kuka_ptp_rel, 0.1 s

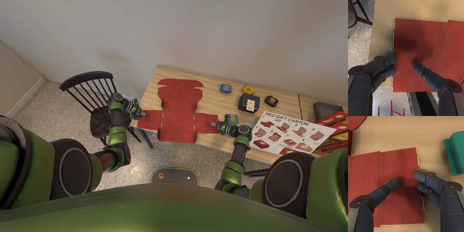R joints 27 -9 91 59 -81 43, 491 -267 827, 59 11 -80, -1 -99 -14, 28, tips 0 -21 145, 12 20 146, -12 26 148. L joints 20 11 74 46 -102 73, 502 272 822, 0 -15 -99, 0 -99 15, 29, tips 0 22 146, 12 -24 147, -12 -24 148. Torso joints 715. Base. Camera 93 5 1700, 45 3 -89, 7 -100 0

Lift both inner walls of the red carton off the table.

R: PTP_REL {A1 -0.03, A2 -0.28, A3 1.03, A4 -0.07, A5 -0.33, A6 0.63}
R: GRIP(13.1)
R: SET_middle({middle_x 0.0, middle_y -1.6, middle_z 0.2})
L: PTP_REL {A1 -0.11, A2 -0.30, A3 1.17, A4 0.17, A5 -0.49, A6 0.69}
L: GRIP(13.4)
L: SET_index({index_x 0.0, index_y 1.1, index_z -0.1})
L: SET_middle({middle_x 0.0, middle_y 1.0, middle_z 0.0})
